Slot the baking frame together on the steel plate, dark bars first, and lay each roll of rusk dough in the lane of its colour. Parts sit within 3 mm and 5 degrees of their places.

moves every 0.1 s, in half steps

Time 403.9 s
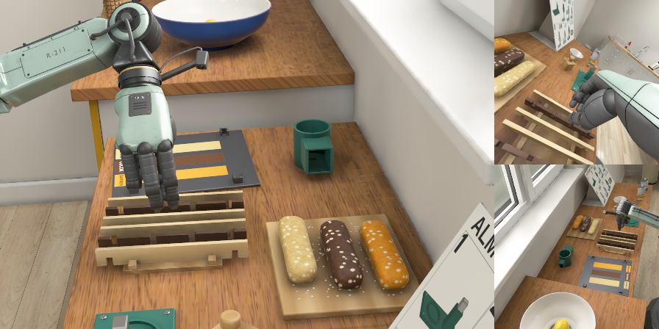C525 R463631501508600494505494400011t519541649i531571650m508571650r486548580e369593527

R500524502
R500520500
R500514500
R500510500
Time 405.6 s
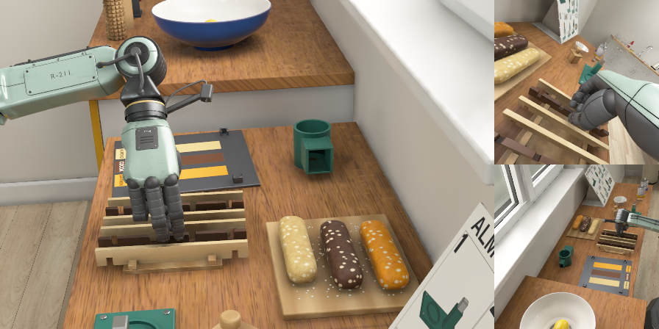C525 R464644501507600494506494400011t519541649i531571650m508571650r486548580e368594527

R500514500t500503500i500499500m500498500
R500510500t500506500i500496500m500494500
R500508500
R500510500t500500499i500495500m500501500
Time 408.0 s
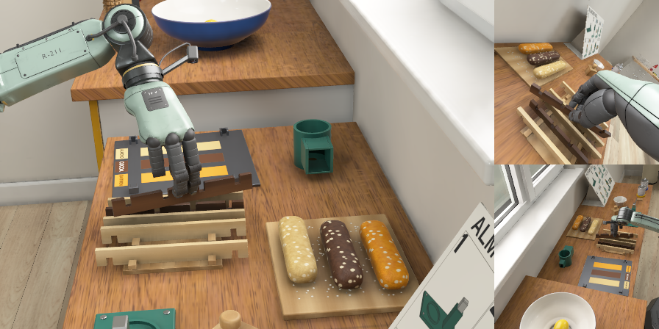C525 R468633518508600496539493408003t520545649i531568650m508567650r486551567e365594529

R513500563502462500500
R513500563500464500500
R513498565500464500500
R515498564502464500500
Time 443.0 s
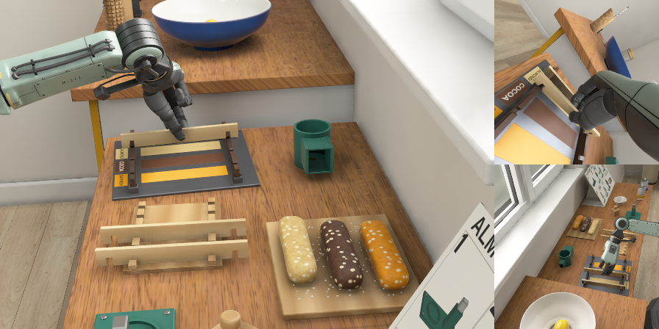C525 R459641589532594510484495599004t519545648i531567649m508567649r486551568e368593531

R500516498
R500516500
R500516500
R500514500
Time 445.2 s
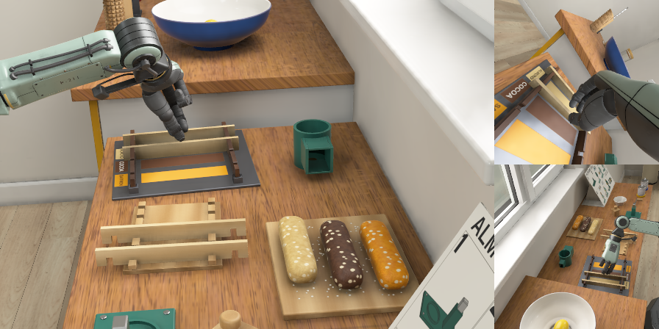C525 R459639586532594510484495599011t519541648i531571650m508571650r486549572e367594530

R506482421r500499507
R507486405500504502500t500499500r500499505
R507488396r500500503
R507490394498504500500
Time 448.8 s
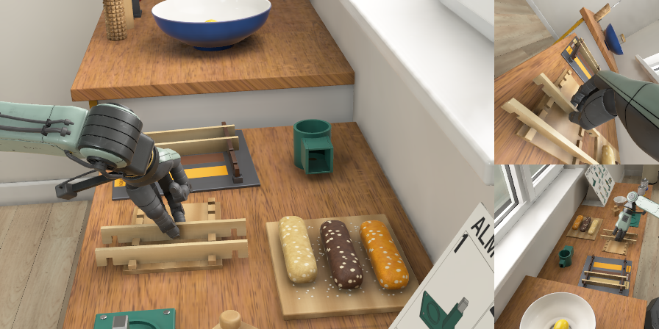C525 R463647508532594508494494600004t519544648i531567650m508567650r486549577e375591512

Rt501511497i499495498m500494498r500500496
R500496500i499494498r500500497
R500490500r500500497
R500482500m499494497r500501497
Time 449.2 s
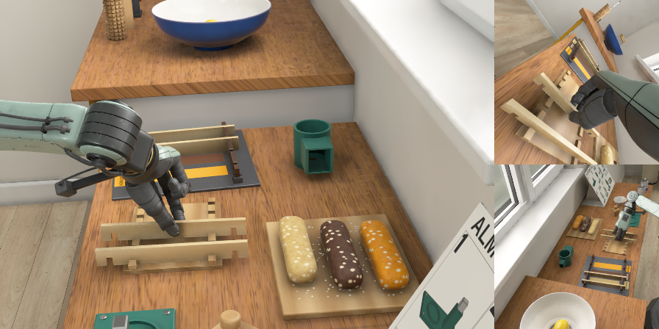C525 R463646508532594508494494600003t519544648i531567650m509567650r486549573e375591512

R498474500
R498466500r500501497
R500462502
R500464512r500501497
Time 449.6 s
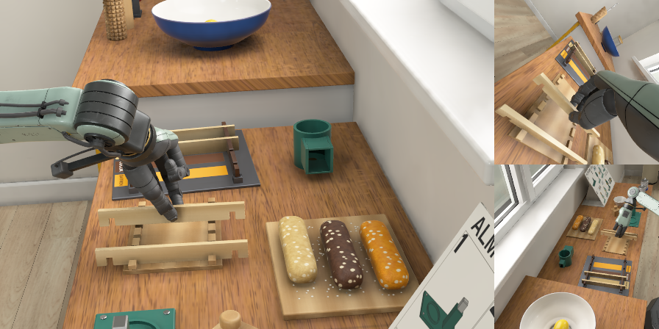C525 R463639508532594508494494600003t519544648i531567650m508567650r486550569e375591512

R500472529
R497478554500498502500
R497482576
R496486591500496500500
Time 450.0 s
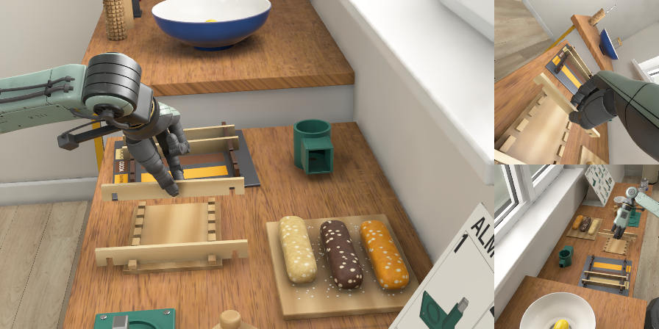C525 R463634522531595508493494600003t519544648i531566650m508567650r486551568e373592516

R494488599
R494490601502496498500
R496494601502496500500
R496494601502496500500
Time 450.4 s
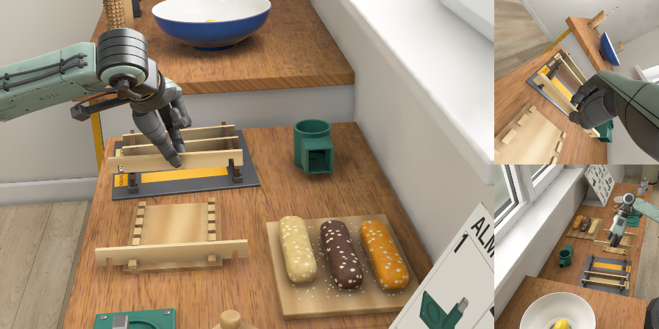C525 R462632544531595508490495599003t519544648i531567650m508567650r486551568e369593522

R496494601502496500500
R495496603502494500500
R496498599
R497504584502496498500
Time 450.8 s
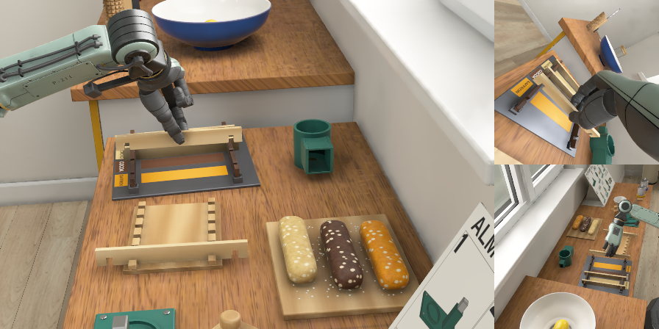C525 R461631566531595509487495599003t519544648i531567650m508567650r486551568e368594526

R498510568
R499516543
R499522523
R500524508
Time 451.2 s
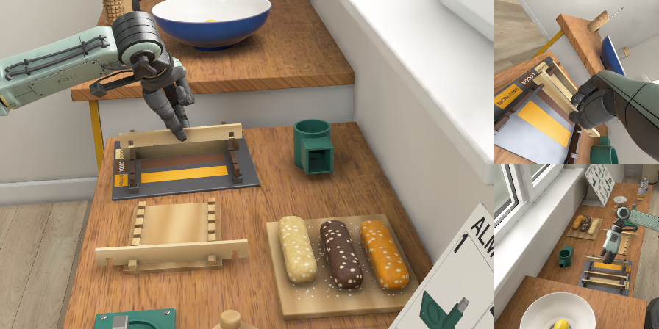C525 R461635575532594510486495599003t519544648i531567650m508567650r486551568e368594528

R498524500
R500518498
R500512500
R502506500
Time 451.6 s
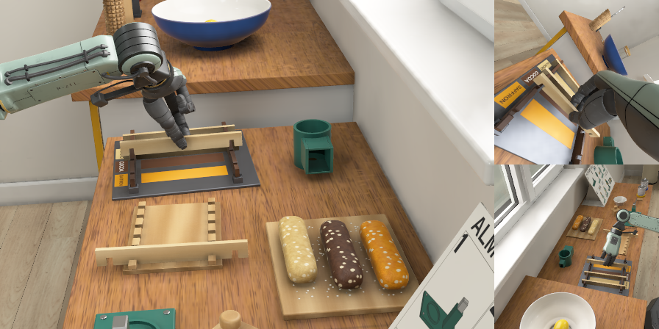C525 R461639575532594510486494599003t519544648i531567650m508567650r486551568e367594528

R500504500
hold
hold
hold
R500502498500496502500
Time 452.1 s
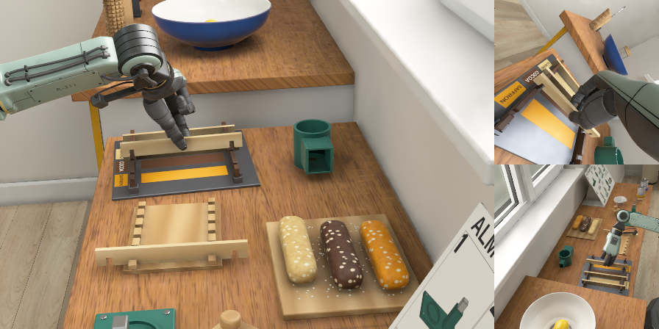C525 R461639574532594510486494599003t519544648i531567650m508567650r486551568e367594528

R500506498500494502500
R502512500
R500514500
R500514500
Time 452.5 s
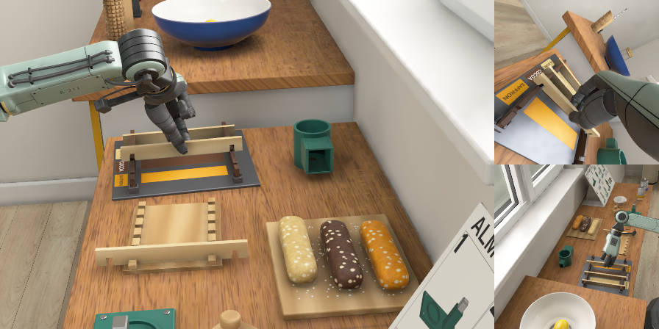C525 R461641574531595511483494598003t519544648i531567650m508567650r486551568e368593528

R498516500
R498516500
R500514500
R500514500
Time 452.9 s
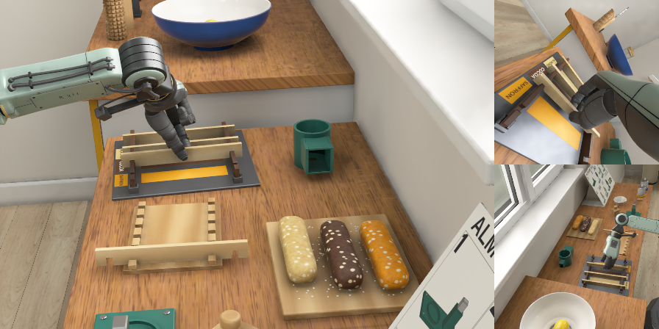C525 R461645574531595511483494598003t519544648i531567650m508567650r486551568e368594528

R500512500t500511497m500495498r500501500
R500510500
R500508500
R500508500
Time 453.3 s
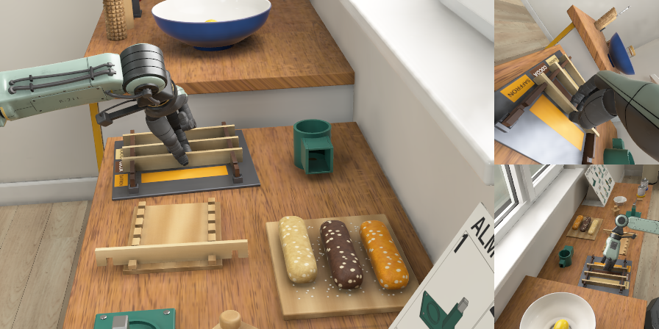C525 R461647574531595511483494598003t519544649i531567650m509567650r486551567e368594528

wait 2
Rt500508497i499496498m499496498
R500500500t500503499i500499499m500499499
R500498500t500499500i500501500m500501500
R500494500
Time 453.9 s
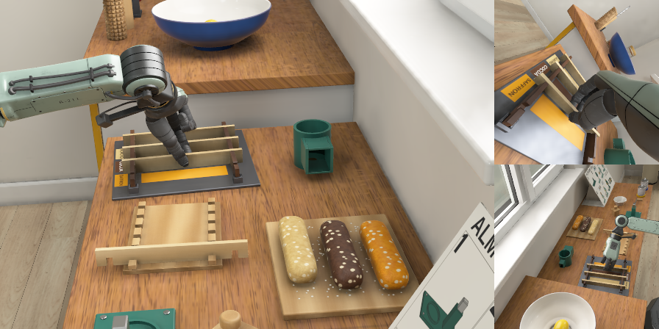C525 R461647574531595511483494598006t519543649i531568650m509568650r486552567e368594528

R500488500t500499500i500501500m500501500
R500482500t500499500i500501500m500501500
R500474500t500497500i500503500m500503500
R500468498t500499500i500502500m500502500r500500501
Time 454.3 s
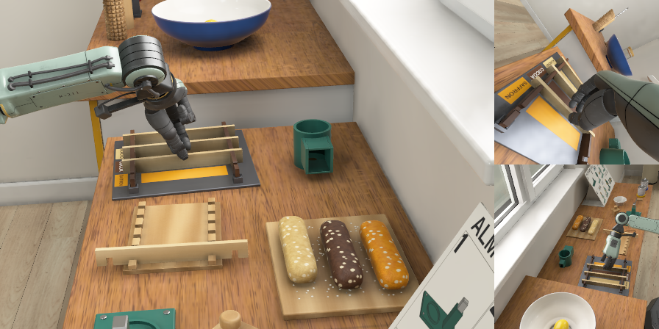C525 R461643574531594511483494598010t519541649i531570650m509570650r486552568e368594528

R501468487t500499500i500502500m500503500r500498505
R502472471m500501500r500497508
R503478444500502500500r500497508
R504482420500504500500r500499506
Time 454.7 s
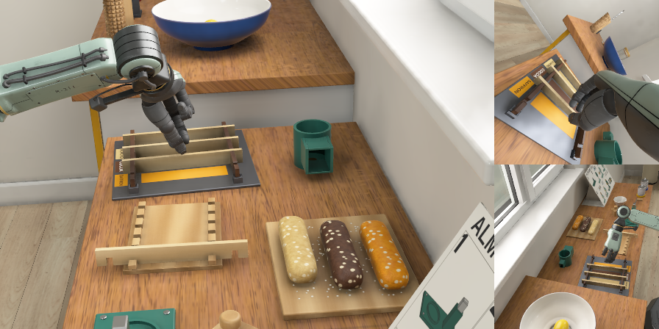C525 R461637568531594511484494598012t519541649i531571650m509572650r486548575e368594526

R504486403500504500500r500500504
R507490394500504500500
R506492392498504500500
R506494391498504502500
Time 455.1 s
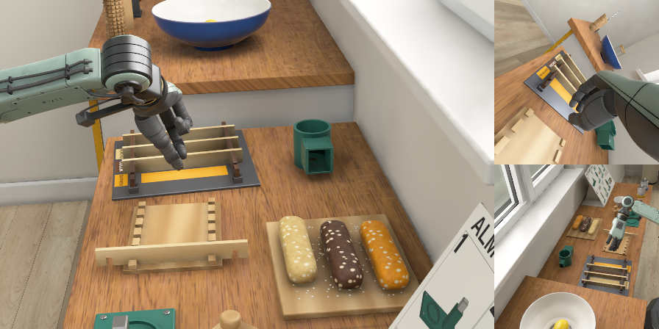C525 R462635542532594511487493599012t519541649i531571650m509572650r486548579e369593522

R506494391498506502500
R508492390498506500500
R506494391498504500500
R506494391498504500500
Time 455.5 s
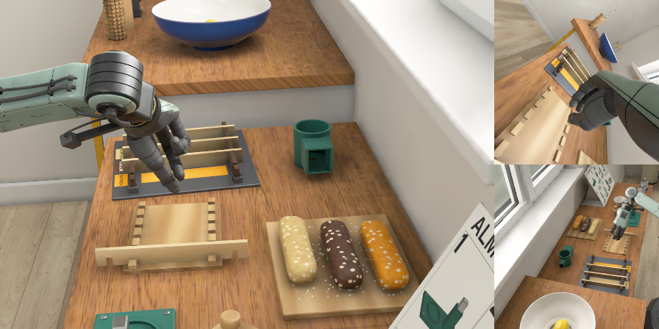C525 R463633518532594510490493599012t519541649i531571650m509572650r486548579e373592516

R506496392498504500500
R507498394498504500500
R506504409498504500500
R503510428498504500500
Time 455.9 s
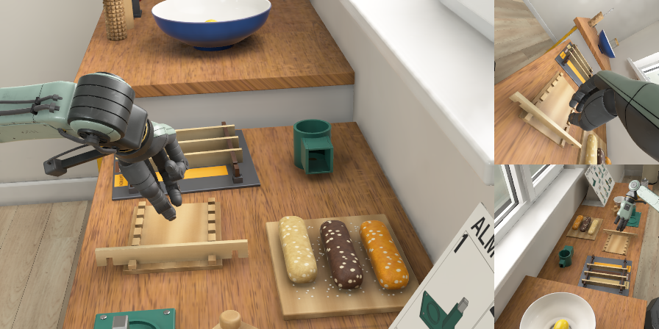C525 R463633499533594509493493599012t519541649i531571650m509572650r486548579e379589507

R503516454
R503522475
R502524489
R500522498
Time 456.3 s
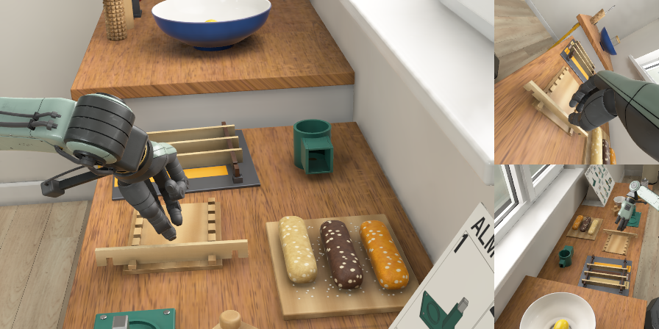C525 R464637492532594509494493600012t519541649i531571650m509572650r486548579e381588504

R500518500
R500512500
hold
R500502502
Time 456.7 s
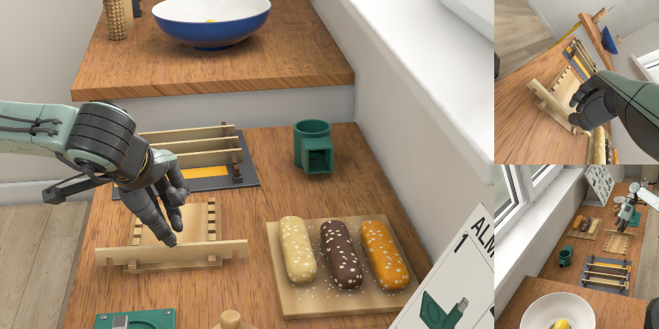C525 R464640492532594508494493600012t519541649i531571650m509572650r486548579e380588504

hold
hold
R498508500
R498516500498502500500
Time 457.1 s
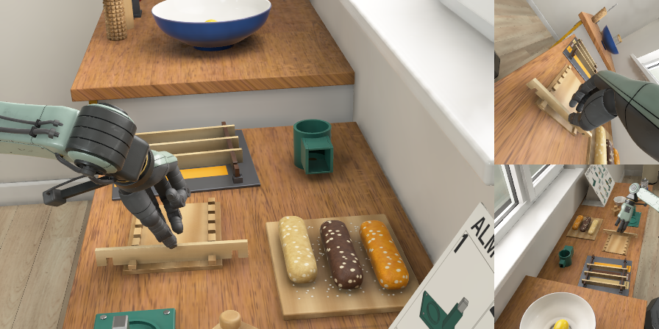C525 R464641492532594508494494600012t519541649i531571650m509572650r486548579e380588504

R498520500
R500520500
R500518500
R500514500t500502500i499498500m500497500
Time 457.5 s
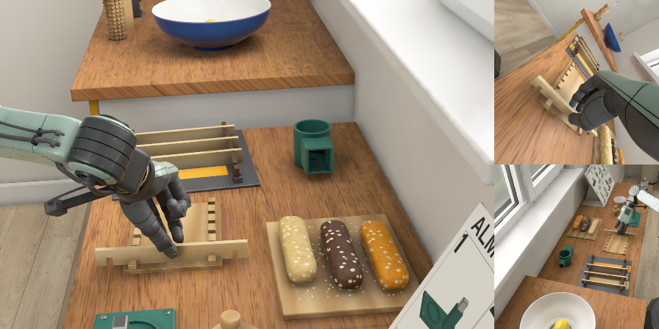C525 R464646492532594507495494600012t519541649i531571650m509572650r486548579e380588505

R500510500t500505500i499495500m500494500
R500506500t500505500i500495500m500494500
Rt500503500i500494500m500494500
R500502500t501503499i500499499m499498499
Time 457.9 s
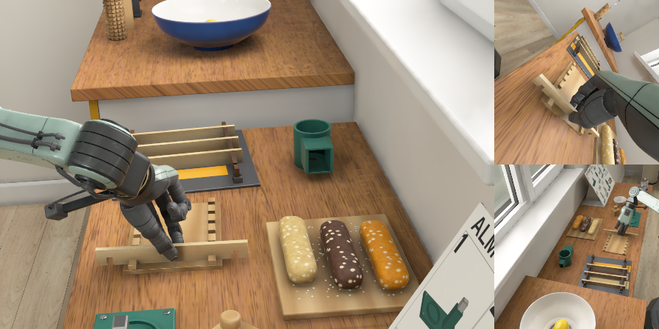C525 R464647492532594507495494600005t519543649i531567651m509567651r486548579e380588505

Rt501508498i499498499m499497498r500500499
Rt502512496i499496498m499495497r500500496
Rt502513496i499495498m500494497
Ri499494498r500500496
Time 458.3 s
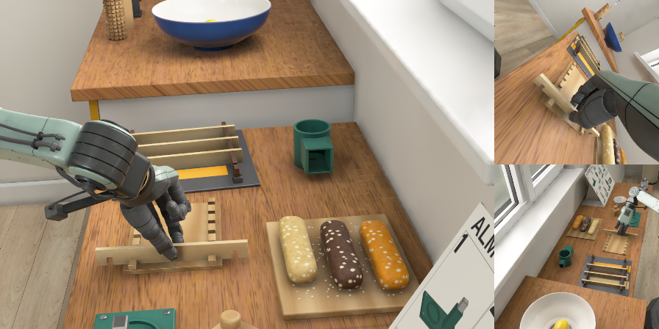C525 R464647492532594507495494600003t519545649i531567650m508567650r486548576e380588505

Rr500500497
R500496500r500500497
R500490500r500501497
R500482500
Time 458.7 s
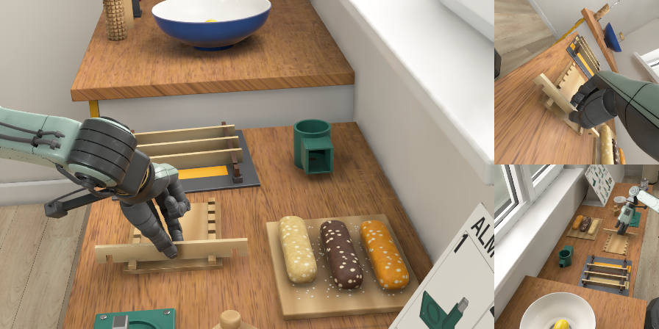C525 R464645492532594507495494600003t519544649i531567650m509567650r486549571e380588505

R500474500r500501497
R500466500
R500462502r500501497
R500466512
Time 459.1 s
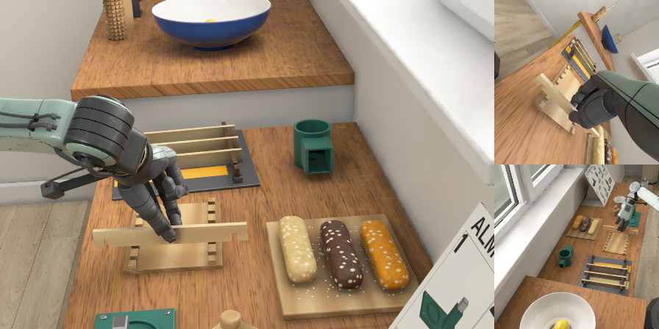C525 R464638493532594507495495600003t519544649i531567650m509567650r486550568e380588505

R500472529
R499478553500498502500r500501499
R498482578500496500500
R497486593500496500500
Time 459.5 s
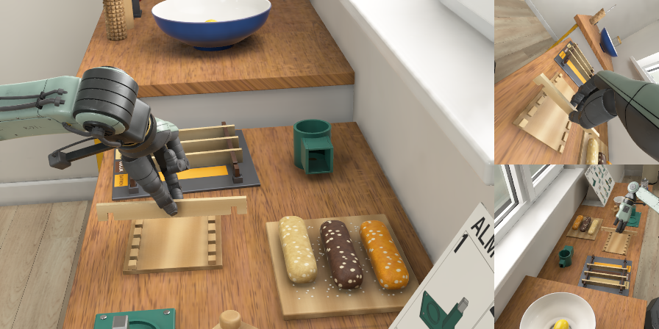C525 R464634503532595507493495600003t519544649i531567650m509567650r486551567e377590510

R496488601502496500500
R497490603502496500500
R497492603502496500500
R497494603502496500500
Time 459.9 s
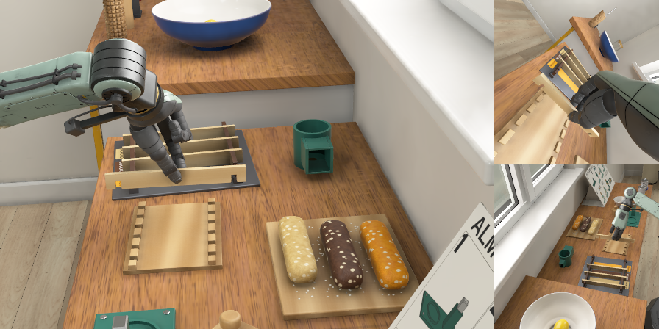C525 R463631529531595508490495599003t519544649i531567650m509567650r486551567e373592517

R497494603502496500500
R497496603502496500500
R496498601502496500500
R497504586502496498500
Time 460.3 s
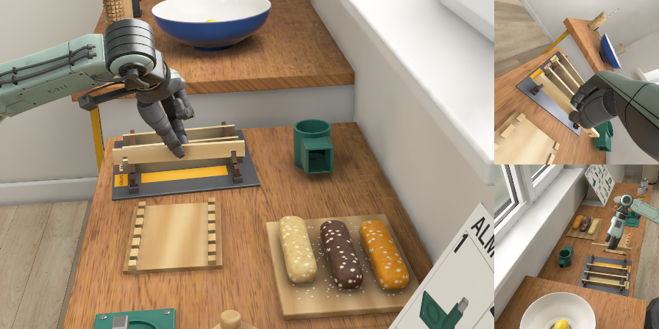C525 R463631551531595509488495599003t519544649i531567650m509567650r486551567e370593523

R498508568
R499516543502498500500
R501524522
R502524510
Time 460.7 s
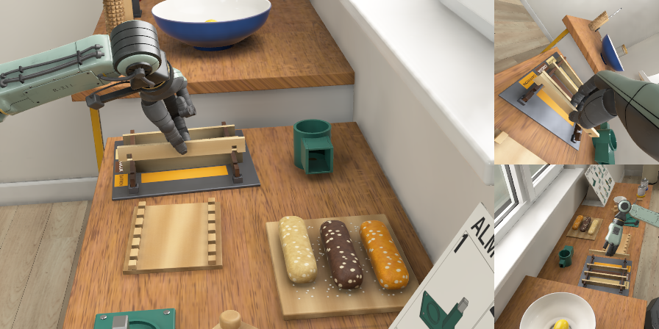C525 R463635559531595509486495599003t519544649i531567650m509567650r486551567e369593525

R500522502
R500516498
R500512498
R500508500
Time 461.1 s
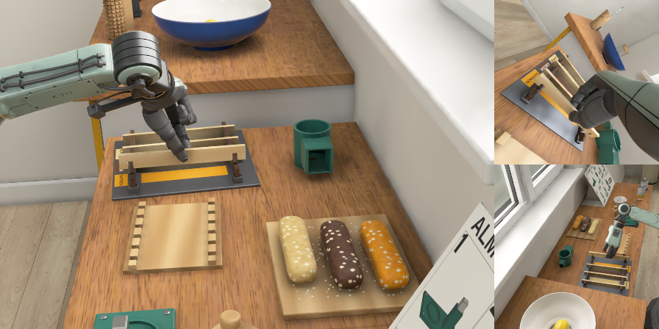C525 R463638559531594510486494599003t519544649i531567650m509567650r486551567e368593525

R500504500
hold
hold
R500504500498496500500
R502510500498494500500
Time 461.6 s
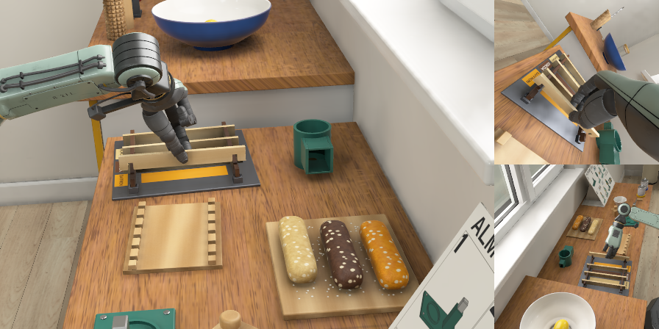C525 R463639559531594510486495599003t519544649i531567650m509567650r486551567e369593525

R502512500
R500514500
R500514500
R500516500
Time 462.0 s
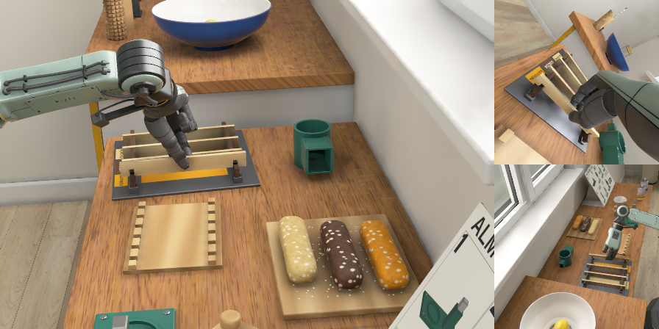C525 R463642559531595510484495599003t519544649i531567650m509567650r486551567e369593525

R500516500
R500514500
R500512500
R500512500
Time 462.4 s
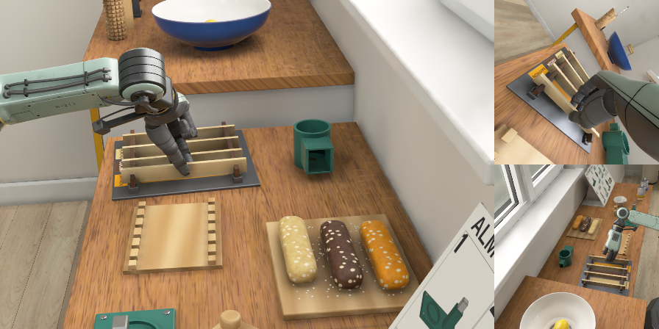C525 R463645559531595510484495599003t519544649i531567650m509567650r486551567e369593525

R500510500
R500510500
R500508500
hold
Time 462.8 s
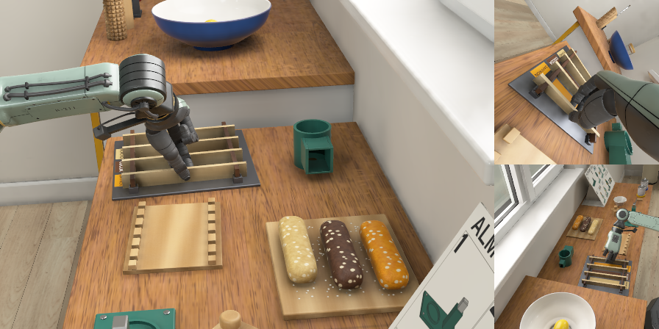C525 R463647559531595510484495599003t519544649i531567650m509567650r486551567e369593525

hold
Rt500506498i499497499m499497499
R500500500t501500500i500499500m500499500
R500498500t500499500i500501500m500501500
R500496500
R500490500t500499500i500501500m500501500
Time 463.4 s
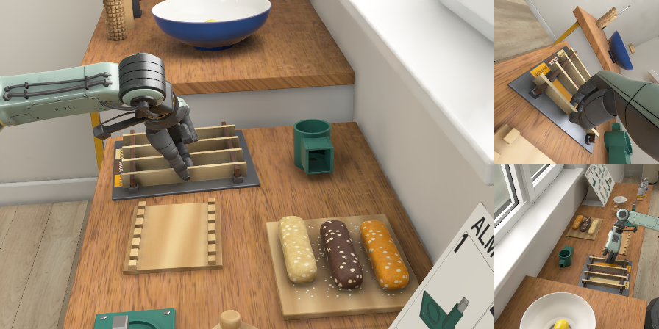C525 R463647559531595510484495599007t519542649i531568650m509568651r486551567e369593525

R500482500i500501500m500501500
R500474500t500495500i500505500m500505500r500500501
R500466500t500496500m500506500r500498506
R500466500t500498500r500497508
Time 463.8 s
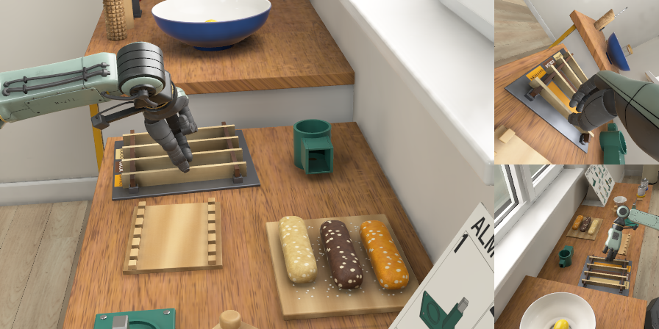C525 R463643559531595510484495599013t519540649i531571650m509571651r486551568e369593525

R500468500m500501500r500497508
R500474500r500499506
R500484500m500500499r500500504
R502492500
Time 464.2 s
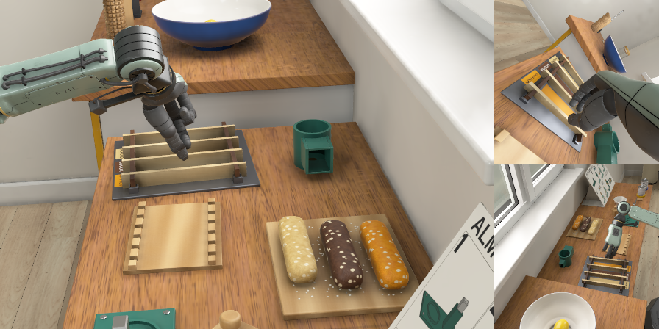C525 R463636559531595510484495599016t519539649i531573650m509574650r486548578e370593525

hold
R500500500r500500501
hold
Ri500501500
Rt500494501i500508502m499496497
